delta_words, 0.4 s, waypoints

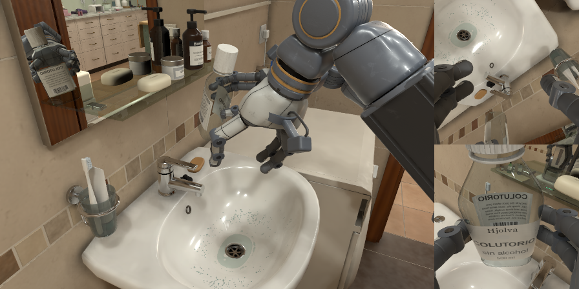R 11 222 597, -96 22 -19, -24 -22 95, 63, tips 0 -44 145, 12 37 147, -12 36 147. L 40 255 424, -33 90 28, -91 -23 -33, 68, tips 0 44 145, 12 -42 147, -12 -42 146. Camera 1420, 0 48 88, 100 0 0

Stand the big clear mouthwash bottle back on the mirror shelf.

R left 61 up 84 near 11 tipnear 8 cw 12 tipright 3 close 15t500532493i500476495m500477495 L left 1 near 1 tipaway 0 open 1t500500500i500500500m500500500
